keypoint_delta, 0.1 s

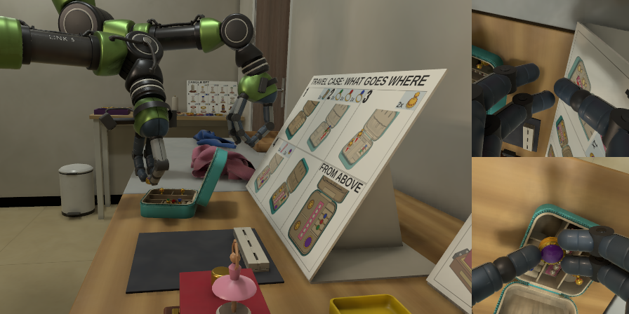R -149 180 638, 0 100 0, -49 0 87, 13, tips 0 -16 129, 12 14 130, -12 15 131. L 29 118 797, -18 96 -23, 95 23 19, 5, tips 0 12 145, 12 -18 147, -12 -2 143. Base. Camera 1040, 1 20 98, 100 -3 0

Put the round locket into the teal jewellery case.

R501520498493500511506501488t500506497i500495498m500493496 L500500500t500500500i500500500m500500500 B500500500
